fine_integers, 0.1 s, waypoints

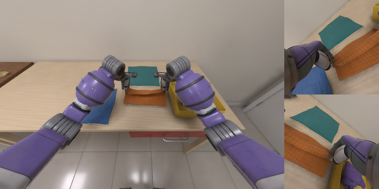R 579 -127 882, -11 0 -99, 99 -4 -11, 0, tips 16 44 122, 21 57 125, 4 54 124, -13 52 122. L 588 95 878, -12 1 -99, -99 5 12, 0, tips 16 -43 122, 21 -57 124, 5 -56 123, -12 -54 122. Base. Head 0 48. Camera 172 0 1290, 67 0 -74, 0 -100 0
57876,-12677,88227,-22106,-21145,1249,0,1647,4354,12202,2111,5743,12489,404,5448,12386,-1259,5188,12184,58755,9454,87849,21086,-22181,-1365,0,1571,-4285,12157,2050,-5745,12434,458,-5644,12344,-1229,-5445,12158,0,0,0,18,8372

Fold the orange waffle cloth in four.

59566,-12878,86394,-22125,-20991,1379,0,1631,5020,11949,2094,5110,12268,436,5477,12395,-1261,5274,12186,60432,9373,86005,20992,-22084,-1543,0,1637,-4666,11962,2023,-5230,12250,458,-5578,12312,-1230,-5506,12158,-2,-34,0,44,8339
